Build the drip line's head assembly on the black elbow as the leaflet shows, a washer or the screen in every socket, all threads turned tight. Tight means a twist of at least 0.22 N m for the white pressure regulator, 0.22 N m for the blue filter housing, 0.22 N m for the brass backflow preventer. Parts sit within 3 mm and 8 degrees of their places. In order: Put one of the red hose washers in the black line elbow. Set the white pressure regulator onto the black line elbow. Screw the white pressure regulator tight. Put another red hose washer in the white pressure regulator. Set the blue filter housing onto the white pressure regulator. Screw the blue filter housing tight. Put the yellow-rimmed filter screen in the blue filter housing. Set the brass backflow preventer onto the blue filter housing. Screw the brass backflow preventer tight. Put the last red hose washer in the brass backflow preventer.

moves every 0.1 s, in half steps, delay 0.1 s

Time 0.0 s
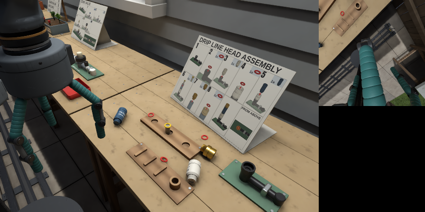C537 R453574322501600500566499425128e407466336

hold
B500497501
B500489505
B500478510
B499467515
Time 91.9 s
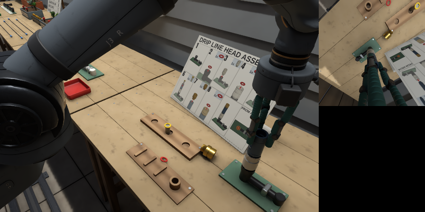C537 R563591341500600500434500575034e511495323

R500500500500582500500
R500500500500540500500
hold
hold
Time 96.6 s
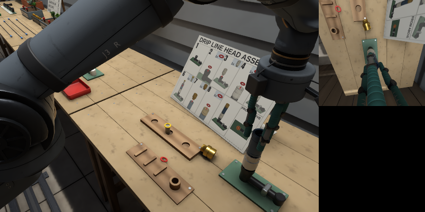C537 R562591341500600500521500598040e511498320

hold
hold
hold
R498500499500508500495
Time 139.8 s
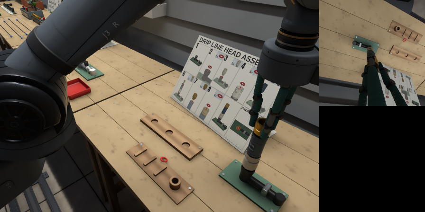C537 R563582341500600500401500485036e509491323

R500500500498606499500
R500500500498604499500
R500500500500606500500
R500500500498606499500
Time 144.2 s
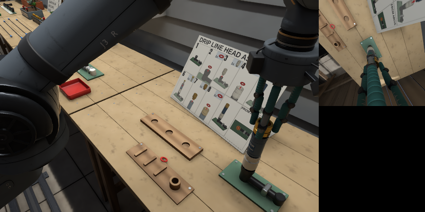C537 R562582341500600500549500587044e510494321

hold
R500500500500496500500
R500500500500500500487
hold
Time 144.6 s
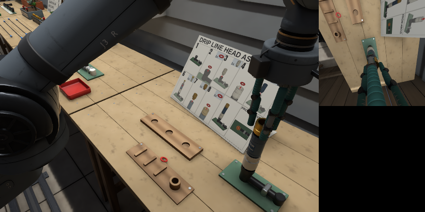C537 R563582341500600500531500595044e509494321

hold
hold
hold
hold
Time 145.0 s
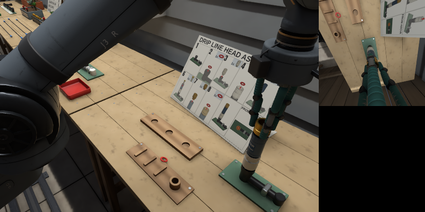C537 R563582341500600500531500595036e509494321

R501500498500508500494
R501500498500546500500
R500500500500586500500e501506496
R500500500500606500500
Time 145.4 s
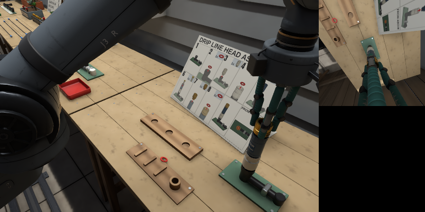C537 R563582341500600500552500585036e510494321

R500500500500608500500
R500500500500610500500
R500500500500608500500
R501500498498608499500
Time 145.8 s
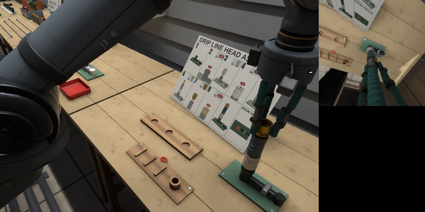C537 R563583341500600500598500521036e509494321

R500500500498608499500
R500500500498610499500
R500500500500610500500
R501500498500610500500e501500498
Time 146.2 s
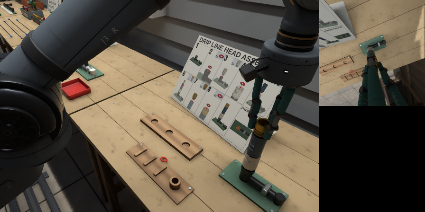C537 R563583341500600500583500444036e509493322

R500500500500610500500
R500500500500608500500
R500500500500608500500
R500500500500610500500
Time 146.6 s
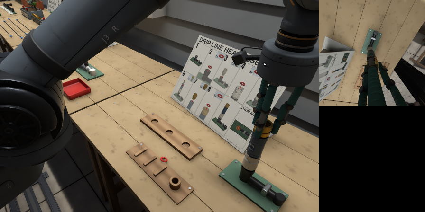C537 R563583341500600500515500401036e509493322

R500500500498608501500
R501500498498608501500e500504500
R501500498498610499500
R501500498498610499500
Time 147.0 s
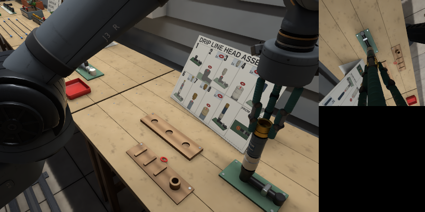C537 R563583341500600500439500421036e509492323

R500500500498608499500
R500500500498610499500
R501500498498610499500
R501500498498608499500
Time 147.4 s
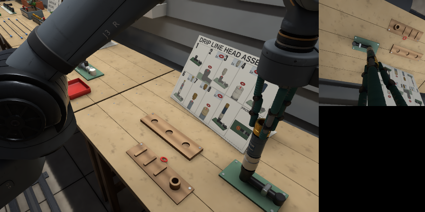C537 R563583341500600500400500490036e509491324

R500500500498608501500
R500500500498608501500
R500500500498606501500
R500500500498592499500e500502500
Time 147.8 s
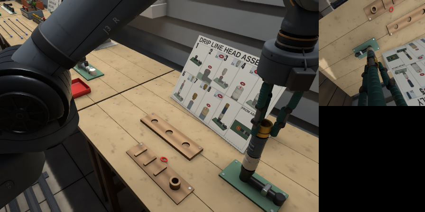C537 R563583341500600500424500565036e509490325

R500500500498572499500
R501500498499542502500
R500500500499520502500
hold
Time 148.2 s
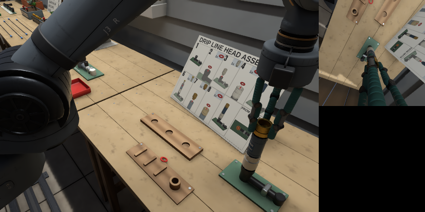C537 R563583341500600500455500590036e509491325

hold
R500500500500504500510
hold
hold
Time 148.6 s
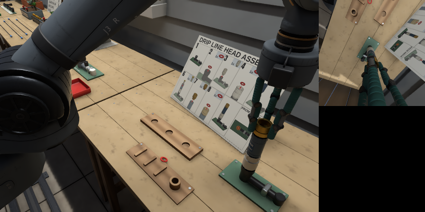C537 R563583341500600500457500590038e509491325

hold
hold
hold
R500492500
R500480500
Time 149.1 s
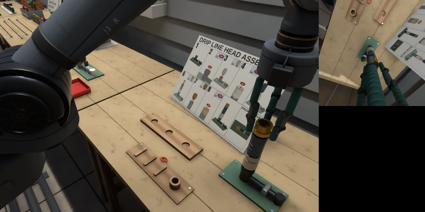C537 R563583341500600500458500591046e509491325

R498462499
R496448501
R482444506499494502500
R464454511497486505500
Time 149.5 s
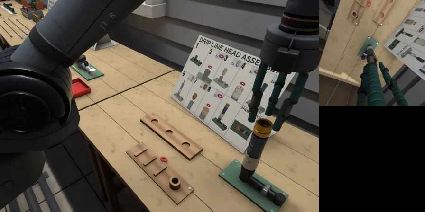C537 R562574341500600500458500591046e507488325

R443482520494476507500
R427512524494470509500
R421540526495468511500
R421562526495470511500
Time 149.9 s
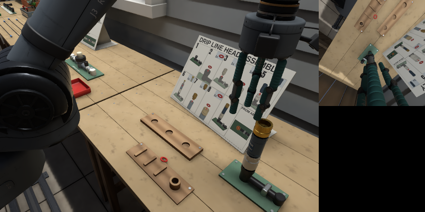C537 R549572346496600496442501581046e500482327

R425576524495472511500
R430582523495472511500
R430584521497472510500
R430586523497472510500
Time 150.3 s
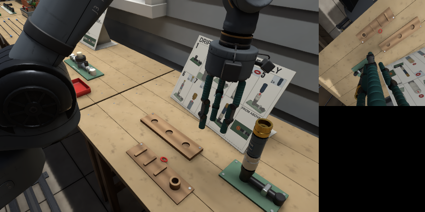C537 R533589351490599490426499567046e498482334

R432584523499474510500
R430584523499474510500
R432582521499474510500
R432582521499474510500
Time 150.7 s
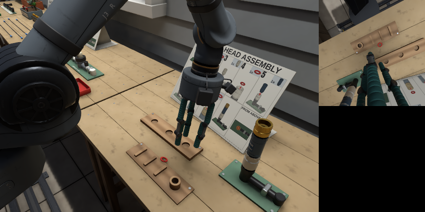C537 R518608356484598486414493550046e499488343

R437576520499476510500e505550545
R448564517500480508500e502544540
R464544509502486507500e503530528
R478526506503492505500e502516515
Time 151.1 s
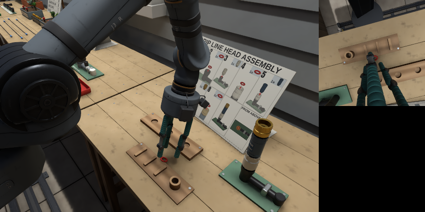C537 R505623360480596482407488535046e501498354

R491512504e499506502
hold
hold
hold
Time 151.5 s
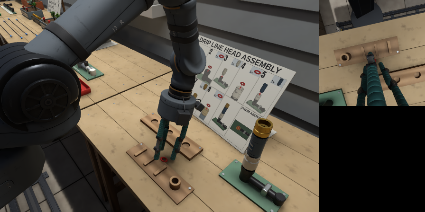C537 R504625360479596483407486533046e501501356

hold
hold
hold
R499502502501500496500
R501506504504500493500
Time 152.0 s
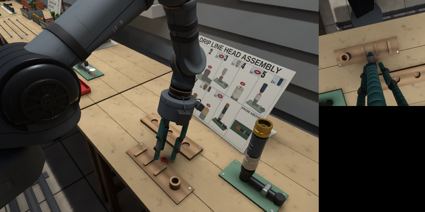C537 R504625360479596483407486533046e501501356

R501512504507500489500
R503518505509500490500
R501522502508500492500
R499522502506500493500
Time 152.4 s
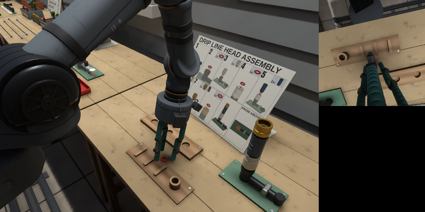C537 R504628361486598487406491532046e500500356

R499516502
R498512499
R501508498
R501506498
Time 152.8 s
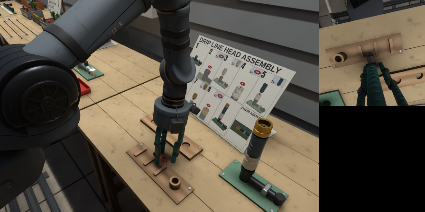C537 R504632361489599490406492532046e500502357

hold
R500502500500500500497
R500502500500500500496
R500502500500500500490
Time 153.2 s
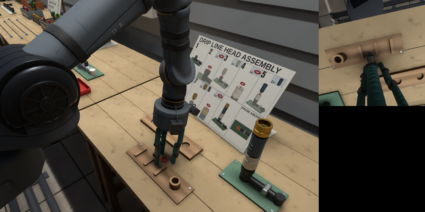C537 R504632361489599490406492532046e500503357

R500502500499500502478
hold
hold
hold
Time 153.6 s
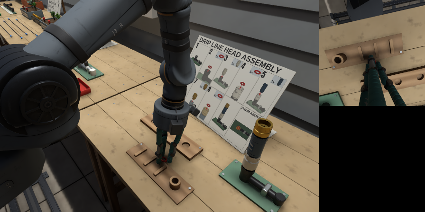C537 R504632361488599490406492532024e500503357

hold
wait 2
R500492500
R502482501
R509462498501504498500
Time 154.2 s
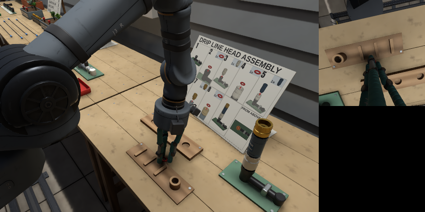C537 R504632361488599490406492532024e500502356

R519444493499510498500
R535430486499518496500
R551424480499526496500
R566420476499534496500
